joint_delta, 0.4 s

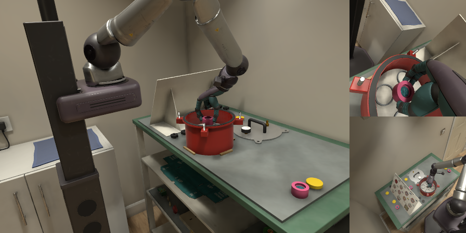R joints 59 63 45 99 -18 60 -125, 403 -96 140, 0 0 -100, -42 91 0, 38, tips 15 19 124, 24 72 125, 6 71 125, -10 43 56, -22 42 51. Torso joints 877. Base. Camera -138 -818 471, 45 83 -33, 86 -50 -8

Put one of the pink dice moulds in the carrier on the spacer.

R511542467497473470473485t501512498i500496500m500494498r500500500l501499501 B500500500
